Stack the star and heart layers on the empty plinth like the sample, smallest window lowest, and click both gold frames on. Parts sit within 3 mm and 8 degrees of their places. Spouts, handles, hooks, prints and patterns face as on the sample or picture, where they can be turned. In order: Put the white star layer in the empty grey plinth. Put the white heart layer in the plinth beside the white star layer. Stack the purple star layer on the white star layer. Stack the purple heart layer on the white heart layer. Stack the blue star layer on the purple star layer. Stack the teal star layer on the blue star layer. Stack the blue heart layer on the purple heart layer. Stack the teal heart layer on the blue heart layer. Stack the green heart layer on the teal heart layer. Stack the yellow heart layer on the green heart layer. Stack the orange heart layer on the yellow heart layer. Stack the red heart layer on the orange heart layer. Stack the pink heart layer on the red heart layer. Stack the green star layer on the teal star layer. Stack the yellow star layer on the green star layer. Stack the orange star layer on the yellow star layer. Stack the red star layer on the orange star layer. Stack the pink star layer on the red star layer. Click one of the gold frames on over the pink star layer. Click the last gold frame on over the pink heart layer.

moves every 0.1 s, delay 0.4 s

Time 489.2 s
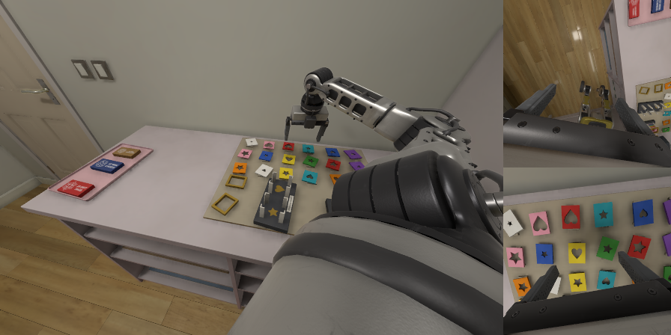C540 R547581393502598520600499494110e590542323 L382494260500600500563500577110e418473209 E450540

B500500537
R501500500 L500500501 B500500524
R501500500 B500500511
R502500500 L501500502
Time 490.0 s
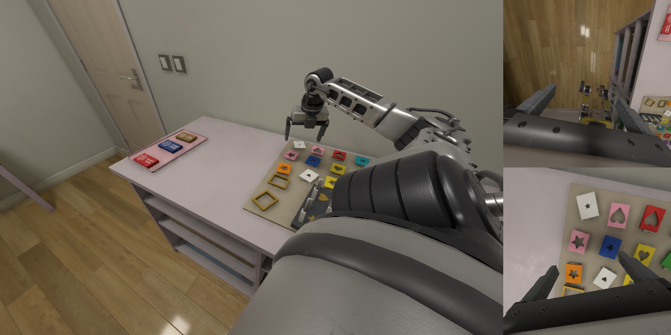C540 R547581393502598520600499494110e588542325 L382494260500600500563500577110e418473207 E450540

R508512529500500500460
R510518540500500500466
R511520546
R513520547
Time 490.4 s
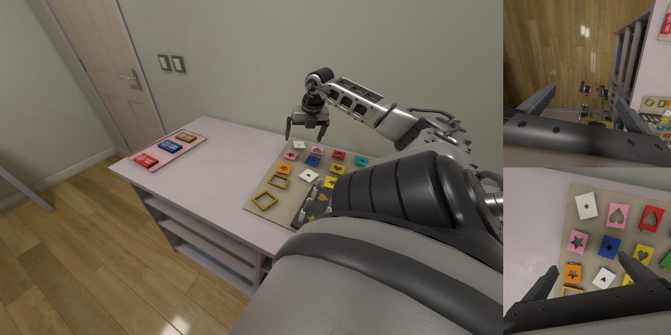C540 R547581394502598520600500494110e588542325 L382494260500600500563500577110e418473208 E450540

R513519545e460479529 Le500500500
R509519536e461492526
R505524526
R502518516
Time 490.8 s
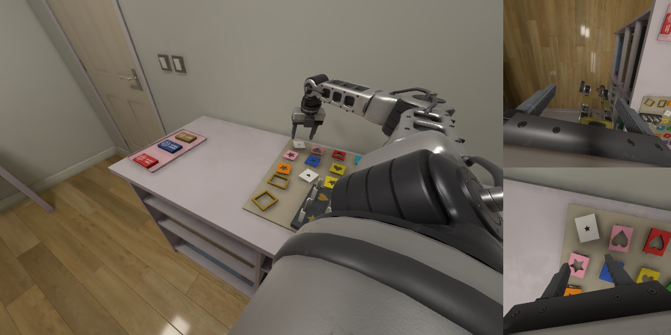C540 R552589411502598520600500494064e581534332 L382494260500600500563500577110e418473207 E450540

R501508506
hold
hold
hold
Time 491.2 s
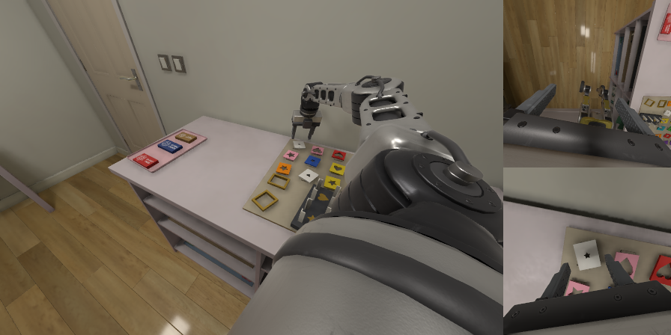C540 R555598424502598520600499494064e565529342 L382494260500600500563500577110e418473207 E450540

R500505501
R500509501
R500512501501500501500
R500511501
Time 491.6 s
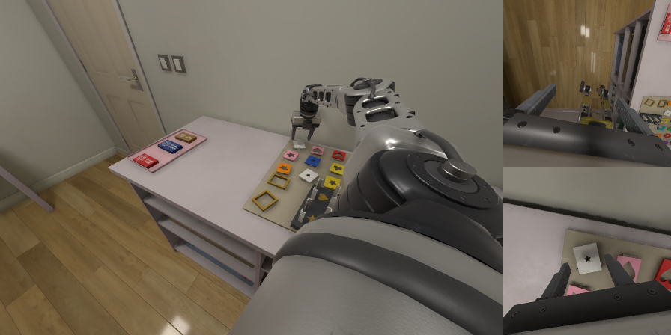C540 R555599425502598520600500494064e562530343 L382494260500600500563500577110e418473207 E450540

hold
hold
R500500500
hold
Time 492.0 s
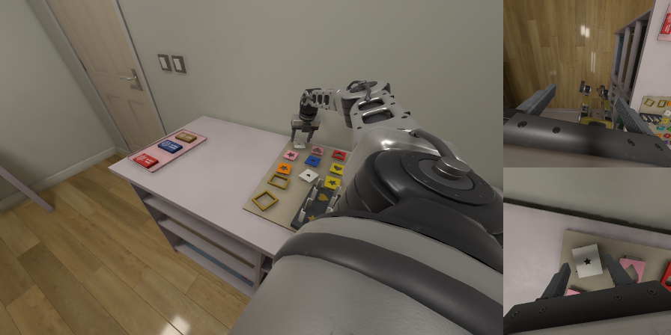C540 R555603425501598521600500494064e561531344 L382494260500600500563500577110e418473207 E450540

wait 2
R500503500
R499506500499500499500
R499508500
R499507500
R500504500
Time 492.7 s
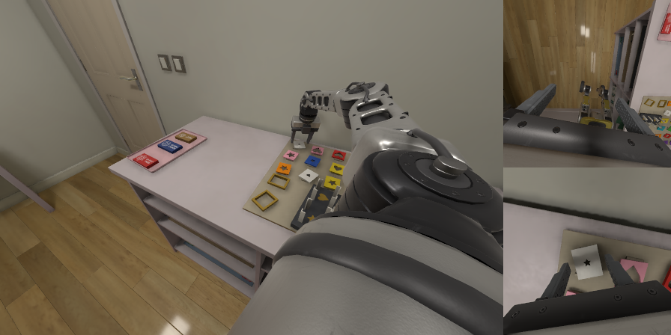C540 R555603425501598521600501494064e561531344 L382494260500600500563500577110e418473207 E450540

R500501500
hold
R500500500500500500483
hold
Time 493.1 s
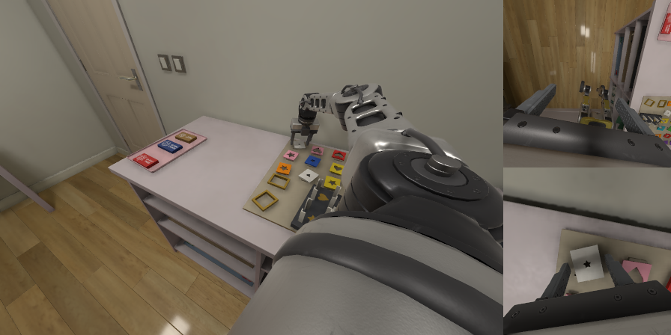C540 R555606425502598521600500494064e559533345 L382494260500600500563500577110e418473207 E450540

hold
hold
hold
hold
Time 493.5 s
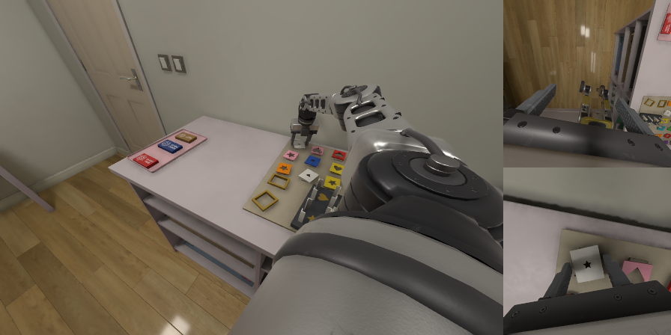C540 R555607425502598521600500494050e559533345 L382494260500600500563500577110e418473207 E450540

R500487500
R500473500
R500460500
R500454498
R498455491
R495462481
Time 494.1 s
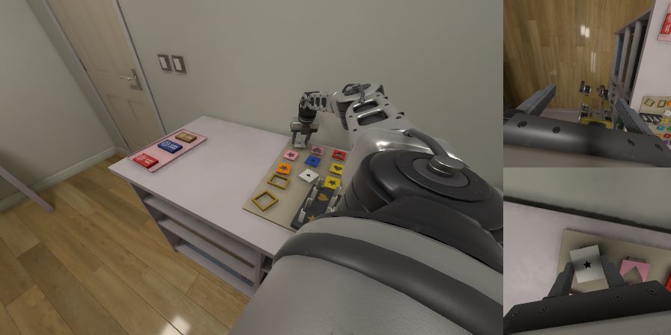C540 R555603425502598521600500494050e560532344 L382494260500600500563500577110e418473207 E450540

R492478468
R490492458
R489500453
R488501452
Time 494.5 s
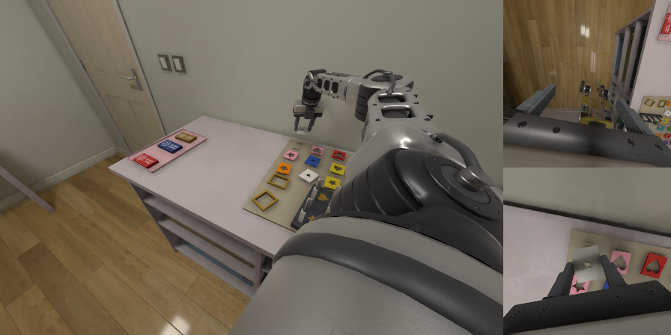C540 R555585423501598521600500494050e566527341 L382494260500600500563500577110e418473207 E450540

R489501458e520519479
R492502467
R495502481
R498501492
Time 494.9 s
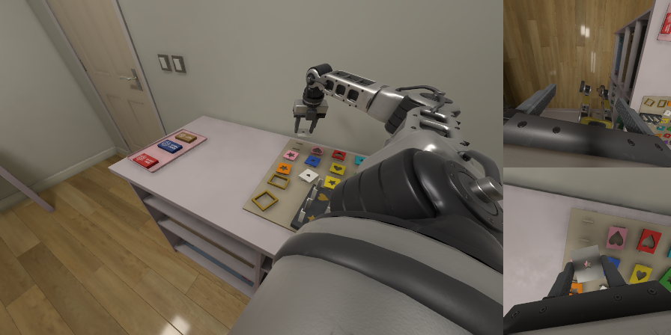C540 R551581405502598521600500494050e582533331 L382494260500600500563500577110e418473207 E450540

hold
hold
B500500499
B500500493
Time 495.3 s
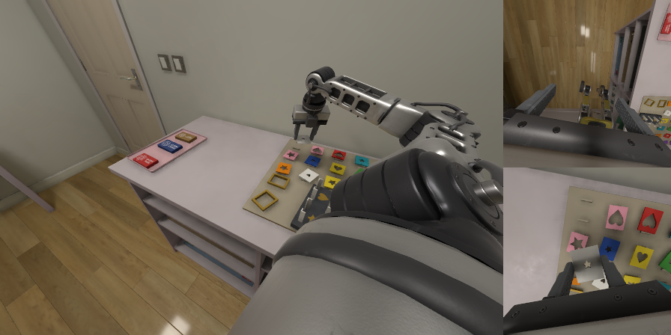C540 R548581394502598521600500494050e588539324 L382494260500600500563500577110e418473208 E450540

B500500480
R501501500 L501500501 B500500464
R502501500 B500500450
L501500502 B500500439
R501500500 B500500431
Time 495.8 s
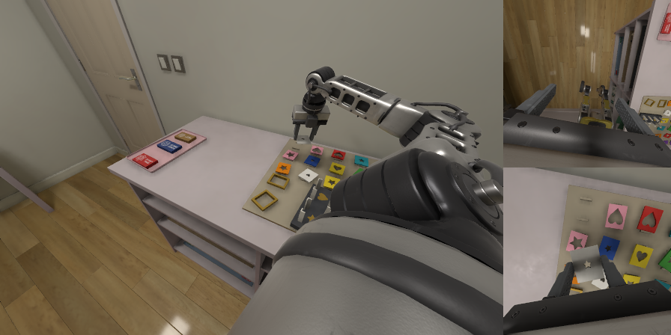C540 R548581394502598521600500494050e589538324 L382494260500600500563500577110e418473208 E450540

R501500500 B500500428
B500500429
B500500433
B500500440
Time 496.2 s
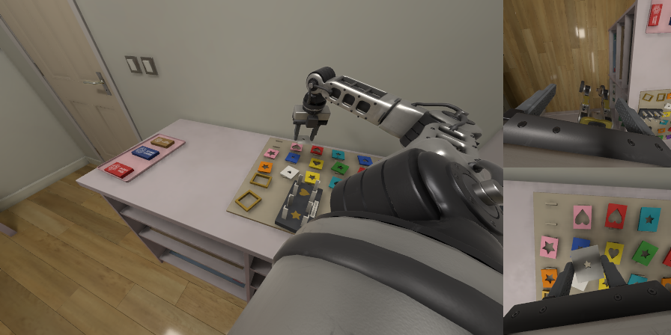C540 R548581393502598521600500494050e589539324 L383494260500600500563500577110e418473208 E450540

B500500451
R499500500 B500500466
B500500482
R498499500 L499500498
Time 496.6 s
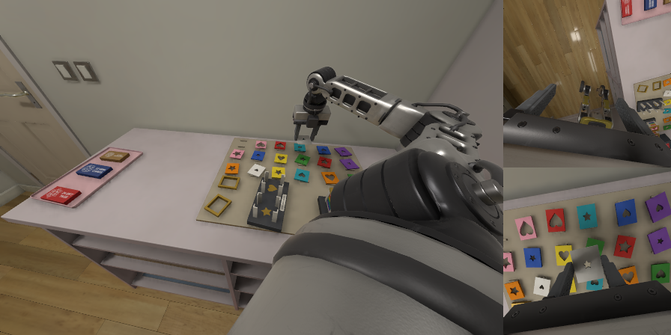C540 R548581393501598521600500494050e589539324 L382494261500600500563500577110e418473208 E450540

R498499500
R499500500
hold
hold
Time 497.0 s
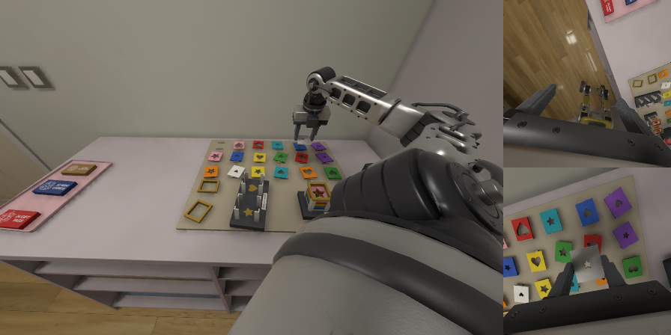C540 R548581393501598521600500494050e589539324 L382494261500600500563500577110e418473208 E450540

hold
R490500488500492500500
R480501475500484500500
R472502464500477500500
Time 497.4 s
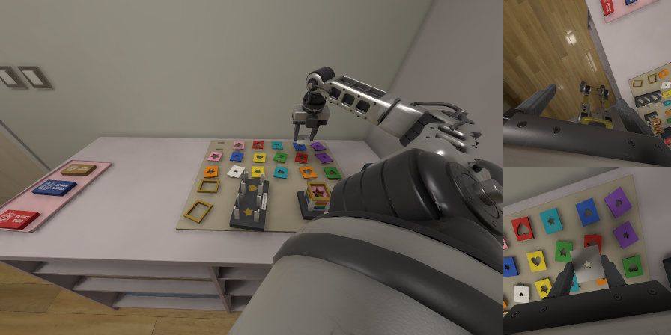C540 R548581394501598521600500494050e588538324 L382494260500600500563500577110e418473208 E450540

R467502459500473500500e506509490
R464502456500471500500
R464502455499471500500
R465502455499471500500e502500498
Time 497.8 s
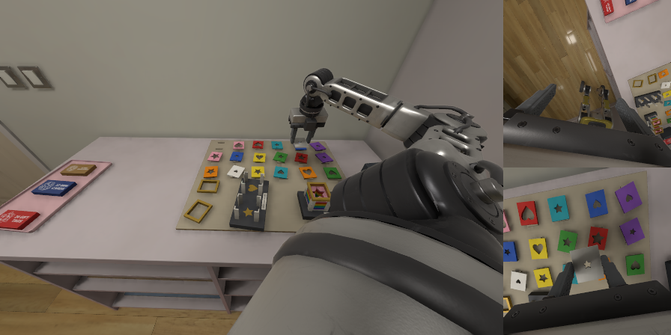C540 R542581387499598521600499509050e590539323 L382494260500600500563500577110e418473208 E450540

R464502455499471501500e498501502
R464502455499471501500e495499506
R464501455500471500500e493494510
R465502455500471500500e489492514
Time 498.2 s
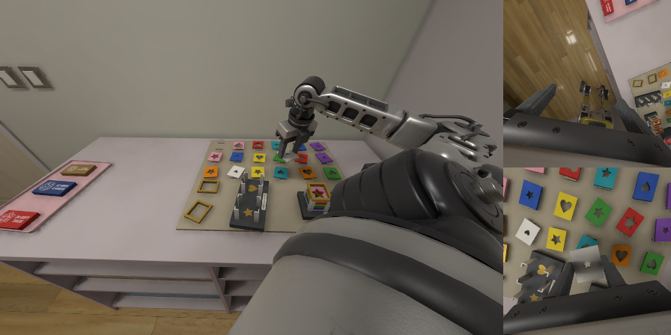C540 R528582368491598518587499549050e592542319 L382494260500600500563500577110e418473207 E450540

R464502455499471501500
R465503455499471501500
R467504457499473500500
R474510467500480500500
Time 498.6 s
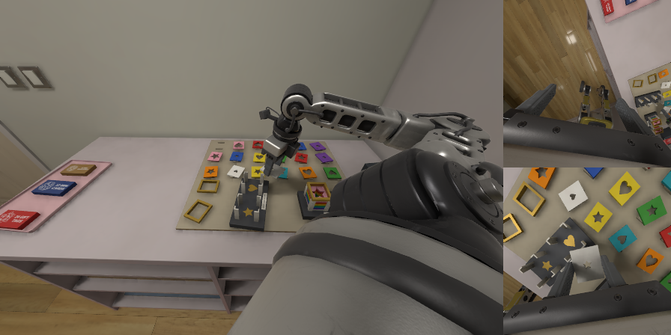C540 R513583348484598513558499581050e591541321 L382494260500600500563500577110e418473208 E450540

R483515478500487500500
R492514490
R497508497499498501500
R500504500
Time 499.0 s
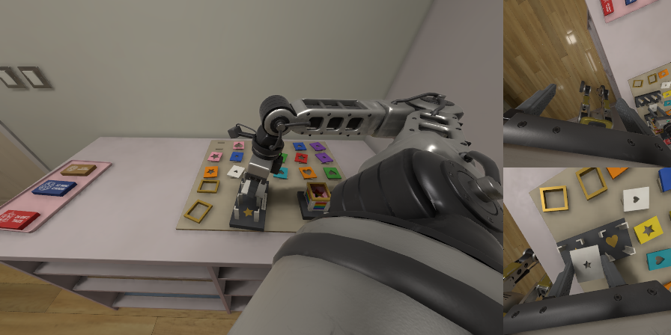C540 R499584330480598505522499598050e583534330 L382494260500600500563500577110e418473208 E450540

hold
hold
hold
hold
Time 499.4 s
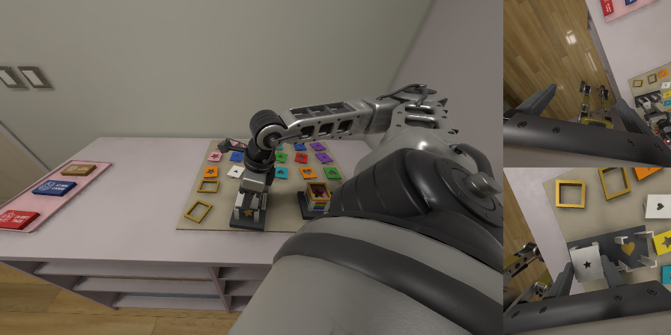C540 R496589326479598503513500599050e578531334 L382494260500600500563500577110e418473208 E450540

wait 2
R500502500
R500504500
R500506500
R500507500
R500510500
R500514500
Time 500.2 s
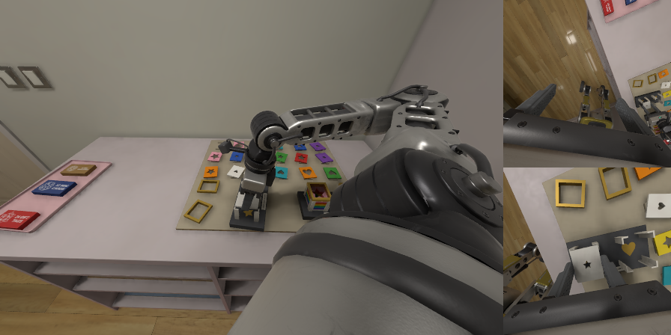C540 R496590326479598503514500599050e579531334 L382494260500600500563500577110e418473208 E450540

R500516500
R500516500
R500516500
R500515500
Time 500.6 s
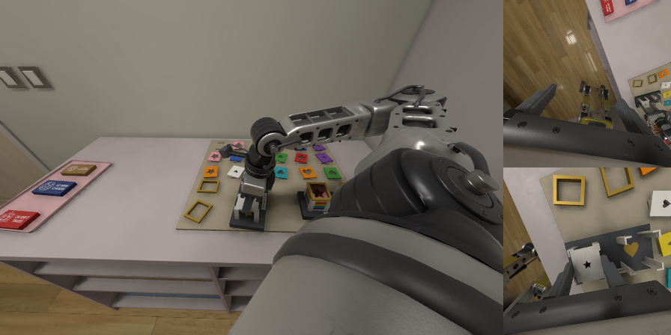C540 R496594326479598503514500599050e578531334 L382494260500600500563500577110e418473208 E450540

R500511500
R500506500
hold
hold
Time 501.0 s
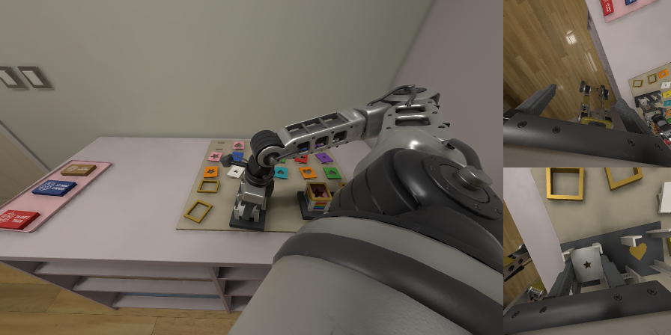C540 R496601326479598503514500599050e577531335 L382494260500600500563500577110e418473208 E450540

hold
R500500500500500500515
hold
hold
hold
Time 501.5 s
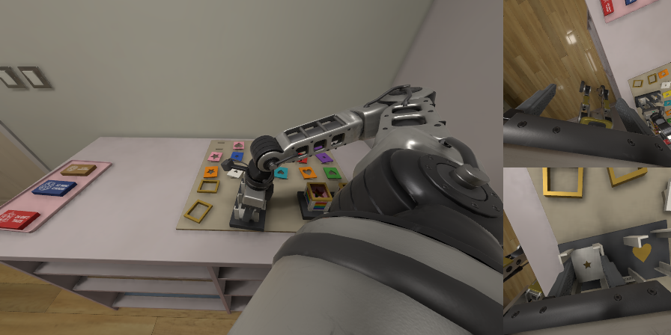C540 R496603326479598503514500599050e576531336 L382494260500600500563500577110e418473208 E450540

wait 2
R500486500
R500471501500502500500
R499459505500508499500
R497457513500517498500
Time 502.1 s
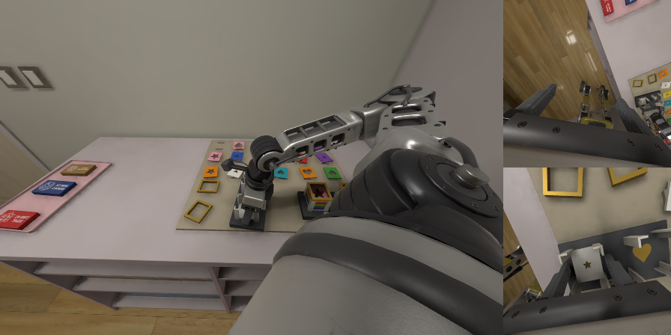C540 R496603326479598503514500599065e576531336 L382494260500600500563500577110e418473208 E450540

R493470529499531497500
R490486544498543497500
R488497551497549497500
R488500552497549497500
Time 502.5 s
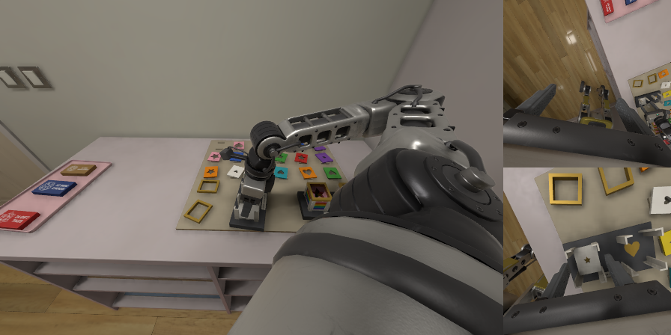C540 R496592327480598504519500598065e578531335 L382494260500600500563500577110e418473208 E450540

R487501551497549497500
R488501550497549498500
R487502550497550499500
R488506548497548500500
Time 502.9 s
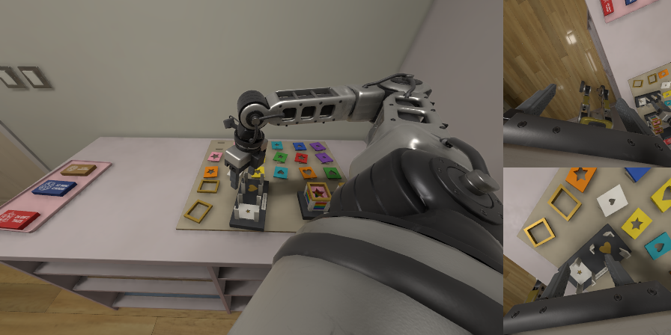C540 R492584343488599510568500573065e570527339 L382494260500600500563500577110e418473208 E450540

R491522535497540501500
R494536521498531501500e481504505
R498538510499517500500
R499529503500506500500
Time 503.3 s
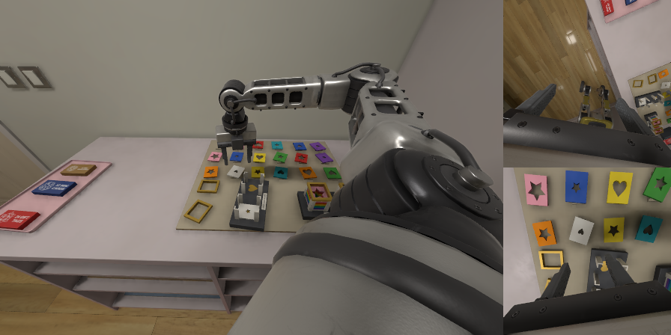C540 R486585364499600509600500509065e557524345 L382494260500600500563500577110e418473208 E450540

R500517500
R500507500
hold
hold
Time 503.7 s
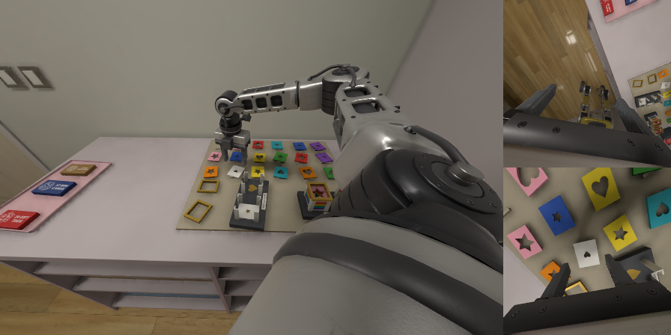C540 R483596375502600504593499464065e548525348 L382494260500600500563500577110e418473208 E450540

hold
R500505500
R500511500500499501500
R500514500
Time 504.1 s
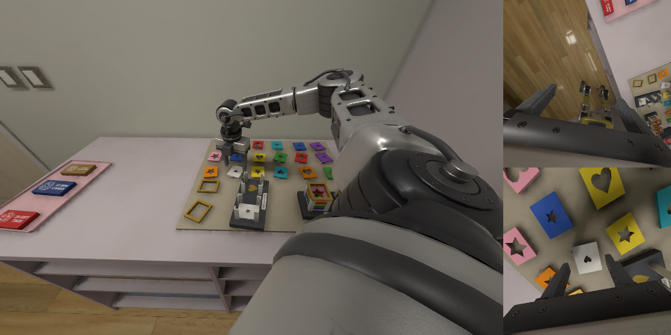C540 R483601375502600505593499463065e547526348 L382494260500600500563500577110e418473208 E450540

R501513500
R500508499
hold
hold
R500500500500500500482
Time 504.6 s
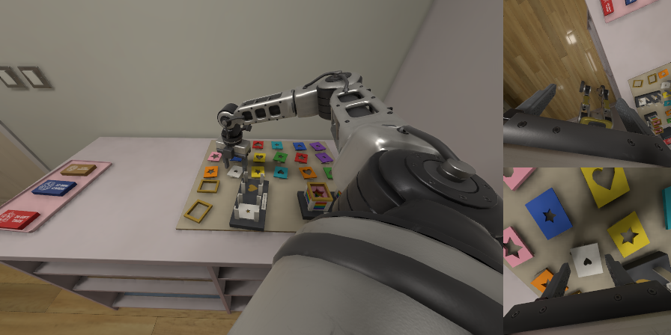C540 R483605375502600505593500464065e547528348 L382494260500600500563500577110e418473208 E450540

hold
hold
hold
hold
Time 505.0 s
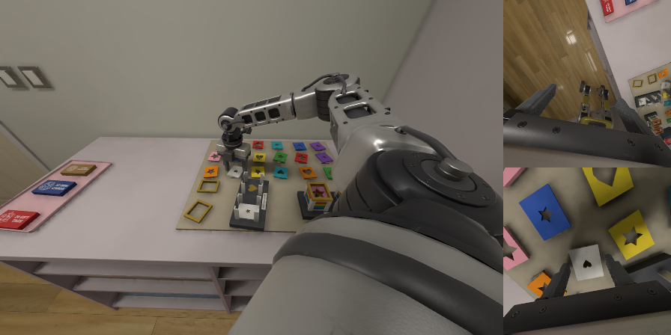C540 R483607375502600505593500464065e546528348 L382494260500600500563500577110e418473208 E450540

hold
R500484500
R500467500
R501453499
R504450495500503500500
R510462485500519500500
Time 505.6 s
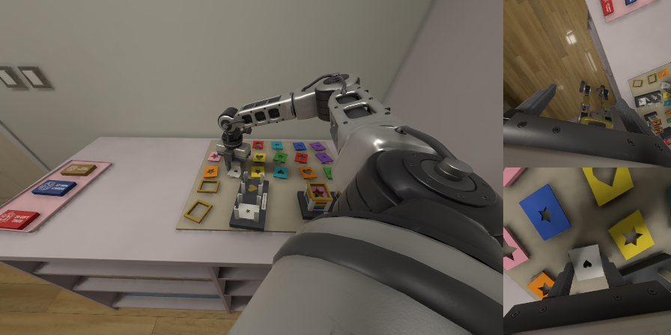C540 R483607375502600505593500464050e546528348 L382494260500600500563500577110e418473208 E450540

R516479476500537499500e519494494
R520492470500549499500e522499493
R521498467500554500500e523503492
R522502467499556500500e525506491
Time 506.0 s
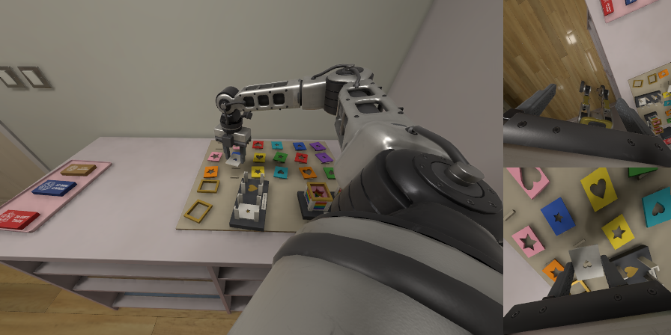C540 R484589374501600505593501463050e551524347 L382494260500600500563500577110e418473208 E450540

R521504468499554500500e522507491
R517510474499543500500
R512515481500530500500
R506514490500516500500
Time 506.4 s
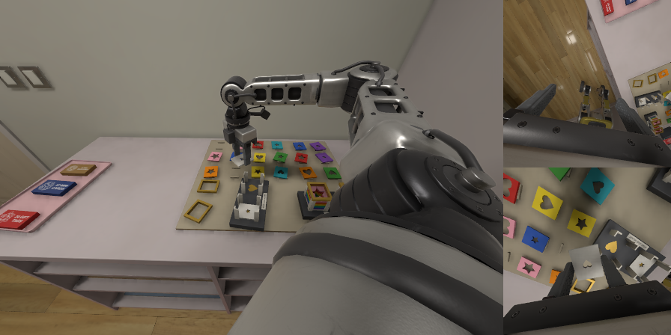C540 R492584362504600504552501414050e560523344 L382494260500600500563500577110e418473208 E450540

R502509496
R500504500
hold
hold
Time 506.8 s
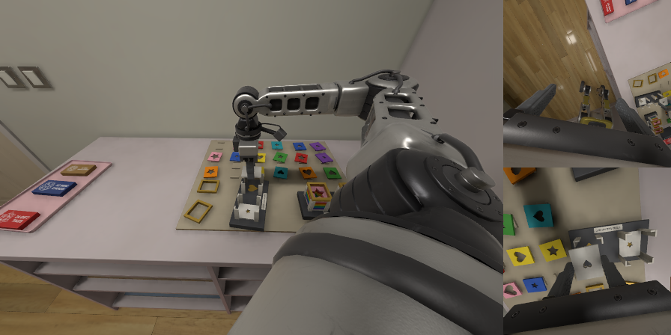C540 R499588351505600500491500400050e568527341 L382494260500600500563500577110e418473208 E450540

hold
hold
hold
hold
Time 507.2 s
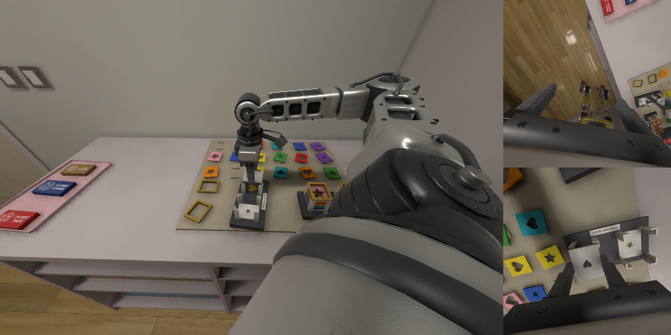C540 R500590350505600500486500401050e568527341 L382494260500600500563500577110e418473208 E450540

R500502500
R500504499
R500506499
R500507500
R500510500
R500513500
R500516500
R500517500
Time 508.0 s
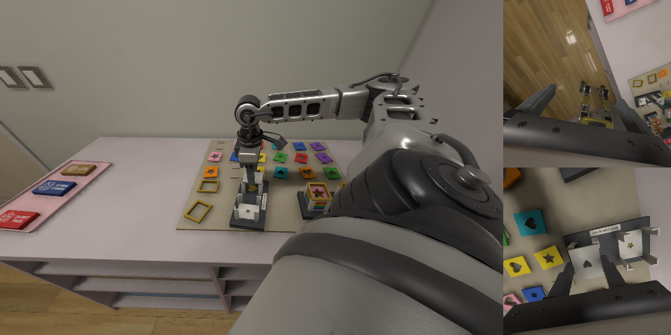C540 R500591350505600500487500401050e568527341 L382494260500600500563500577110e418473208 E450540

R500516500
R500515500
R500510500
R500506500
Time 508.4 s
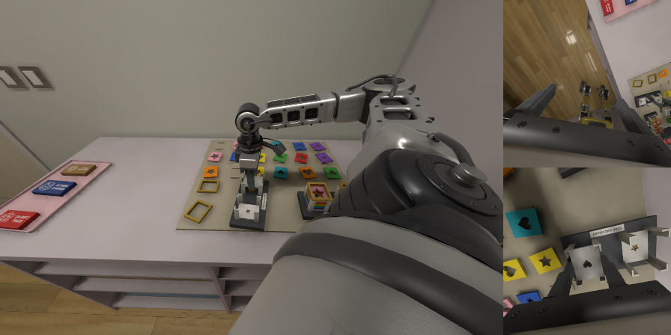C540 R500597350505600500486500401050e567528341 L382494260500600500563500577110e418473208 E450540

hold
hold
hold
R500500500500500500515
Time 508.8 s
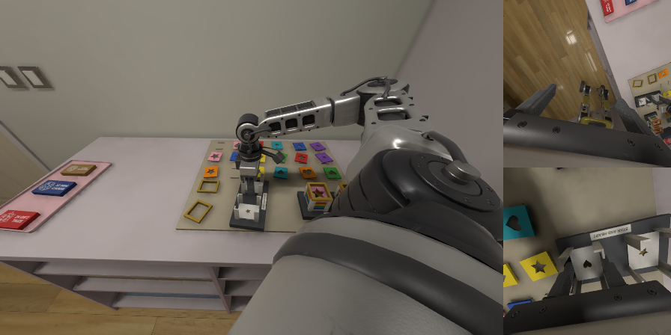C540 R500603350505600500487500401050e566529342 L382494260500600500563500577110e418473208 E450540

hold
hold
hold
hold
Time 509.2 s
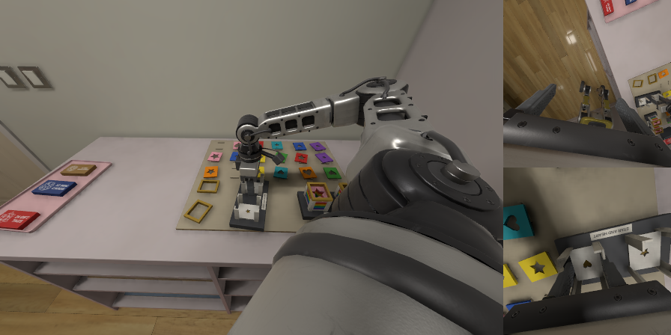C540 R500603350505600500487500401056e566529342 L382494260500600500563500577110e418473208 E450540

hold
R500484500500500500511
R501468501
R506457504500499500500
R515458509500497500500
R529473518500495501500
R541491525500493501500
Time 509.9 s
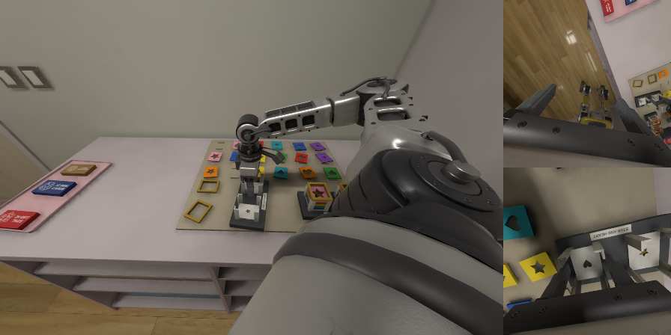C540 R500601350505600500487500401067e567529341 L382494260500600500563500577110e418473207 E450540

R547502529500492501500
R549505530500493501500e526515476
R548507529500493502500e522515478
R547509529500493502500e518511481
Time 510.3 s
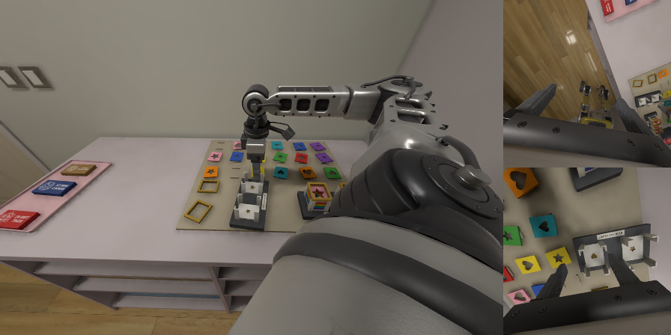C540 R506585354504600500490501400076e574529337 L382494260500600500563500577110e418473208 E450540

R547510529500492501500e513507485
R547510529500492501500e510506488
R547509529500492502500e506505492
R547509529500493502500e503503496
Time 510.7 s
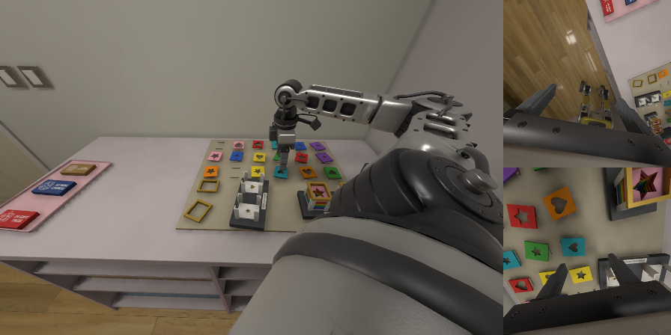C540 R526586367501600500501500400076e586534327 L382494260500600500563500577110e418473208 E450540

R547510529500493501500e500499500
R547510529500492501500e497497504
R546509529500492501500e493497508
R544510528500493501500
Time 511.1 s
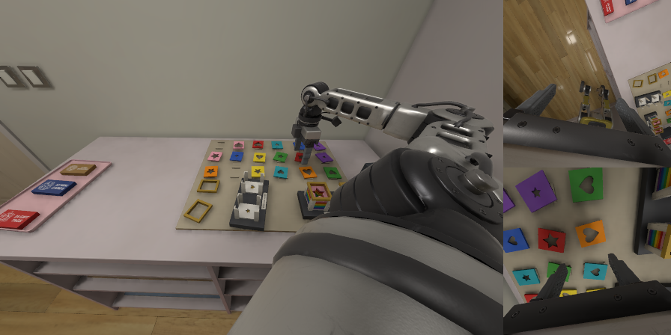C540 R546591379498600499512500401076e591537322 L382494260500600500563500577110e418473208 E450540

R533514521500495501500
R521517514501497500500
R510512507501498500500
hold
